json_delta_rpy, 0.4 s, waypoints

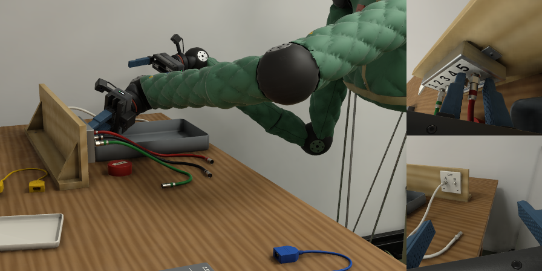R 725 -349 135, 91 41 -7, 41 -87 26, 110. L 913 172 81, 69 66 -29, 8 -47 -88, 24. Camera 976 1632 452, -21 -94 -25, -98 22 0

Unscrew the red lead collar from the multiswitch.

{"right": {"position": {"x": 0.0, "y": 0.2, "z": 0.1}, "rotation": {"roll": 0.0, "pitch": -0.1, "yaw": 0.0}}, "left": {"position": {"x": -0.3, "y": 0.7, "z": -0.1}, "rotation": {"roll": -16.2, "pitch": -3.0, "yaw": 0.4}, "grip": 0.00}}
